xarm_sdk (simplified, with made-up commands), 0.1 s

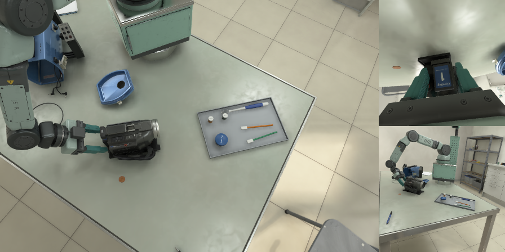R 355 -323 49, 17 69 -70, -97 24 0, 58. Camera 694 -195 811, -32 19 -93, 43 90 4
arm.set_servo_cartesian([354.6, -323.1, 49.0, -179.9, 45.2, -103.7])
arm.set_gripper_position(523)

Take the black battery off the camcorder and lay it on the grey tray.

arm.set_servo_cartesian([356.1, -320.4, 46.0, -179.9, 45.2, -103.7])
arm.set_gripper_position(185)
